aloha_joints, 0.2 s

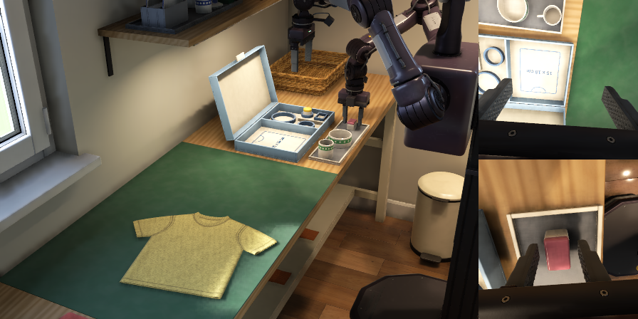R joints -47 121 31 120 -63 9 53, 399 -312 36, -1 0 -100, -100 3 1, 47. L joints 147 -10 -132 66 -74 71 154, 503 -18 346, 0 0 -100, 0 100 0, 110. Torso joints 647. Base. Camera -147 1720 954, 40 -79 -46, -90 -44 -2
[2.574, -0.169, -2.303, 1.156, -1.284, 1.245, 2.679, 1.00, -0.815, 2.111, 0.543, 2.089, -1.100, 0.150, 0.932, 0.43, 0.647, 0.000, 0.000, 0.000]

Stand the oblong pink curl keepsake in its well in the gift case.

[2.574, -0.169, -2.303, 1.156, -1.284, 1.245, 2.679, 1.00, -0.827, 2.115, 0.541, 2.084, -1.088, 0.143, 0.931, 0.43, 0.647, 0.000, 0.000, 0.000]
